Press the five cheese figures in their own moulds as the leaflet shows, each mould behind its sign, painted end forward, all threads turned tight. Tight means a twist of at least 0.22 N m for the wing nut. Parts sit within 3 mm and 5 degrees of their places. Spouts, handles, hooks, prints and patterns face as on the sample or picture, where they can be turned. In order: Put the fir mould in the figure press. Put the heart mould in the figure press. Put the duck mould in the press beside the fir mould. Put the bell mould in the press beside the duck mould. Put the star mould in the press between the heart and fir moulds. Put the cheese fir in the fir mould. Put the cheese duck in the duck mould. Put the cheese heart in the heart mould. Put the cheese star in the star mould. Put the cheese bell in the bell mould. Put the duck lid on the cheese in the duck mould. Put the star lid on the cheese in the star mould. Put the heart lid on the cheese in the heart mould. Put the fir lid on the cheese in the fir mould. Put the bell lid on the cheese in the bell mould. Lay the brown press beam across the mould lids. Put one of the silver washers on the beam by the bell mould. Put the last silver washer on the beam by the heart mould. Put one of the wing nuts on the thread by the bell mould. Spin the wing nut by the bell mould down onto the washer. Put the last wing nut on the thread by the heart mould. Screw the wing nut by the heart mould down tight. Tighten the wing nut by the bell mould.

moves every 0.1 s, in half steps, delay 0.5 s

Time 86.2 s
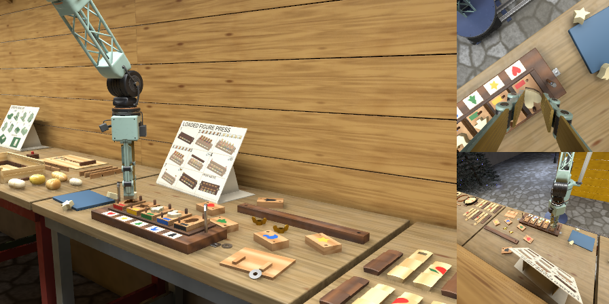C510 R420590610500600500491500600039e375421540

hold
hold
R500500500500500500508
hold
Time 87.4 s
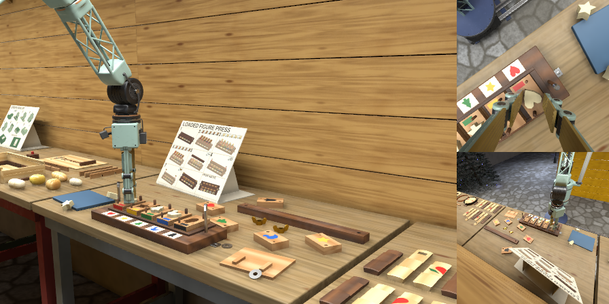C510 R420595610500600500491500600048e377424542

R398440527511496485500
R382466533512496483500
R377486535512496483500
R375496534514496484500
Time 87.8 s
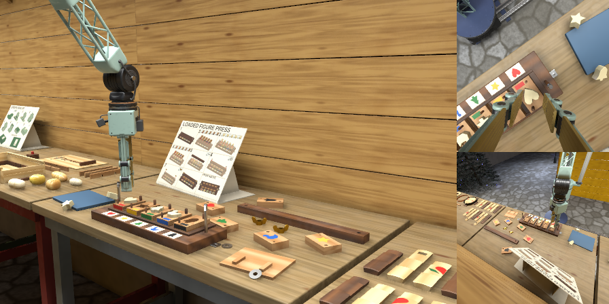C510 R418582610501600502491499600048e373417538

R383504531513494486500
R399516525511496490500
R415524523510496491500
R428534518510496493500
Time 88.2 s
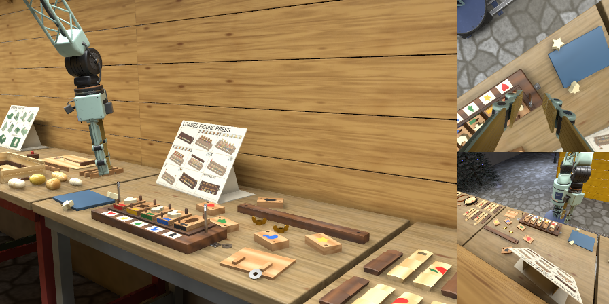C510 R395571616513599511488491599048e354404532

R441546515507498494500
R453556512504498495500
R460560511503498497500
R473568506505500498500
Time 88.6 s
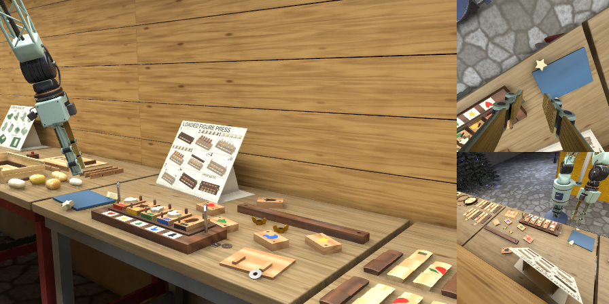C510 R372573623523595520483484597048e335400534

R485566504
R493548501
R500524500
hold
